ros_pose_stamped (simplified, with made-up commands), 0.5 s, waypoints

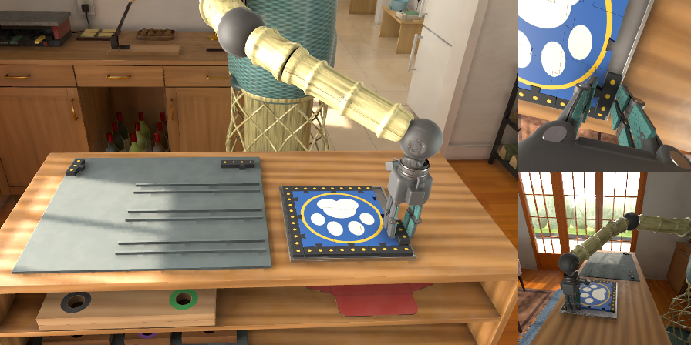R 819 279 48, 0 0 -100, -8 100 0, 33. Base. Camera 1680 -42 725, -85 -2 -53, -3 100 2
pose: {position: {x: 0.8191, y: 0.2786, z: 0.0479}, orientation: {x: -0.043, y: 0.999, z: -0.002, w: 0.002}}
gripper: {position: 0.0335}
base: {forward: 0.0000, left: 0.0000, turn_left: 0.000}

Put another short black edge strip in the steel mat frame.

pose: {position: {x: 0.8196, y: 0.2772, z: 0.0395}, orientation: {x: -0.041, y: 0.999, z: -0.003, w: 0.005}}
gripper: {position: 0.0243}
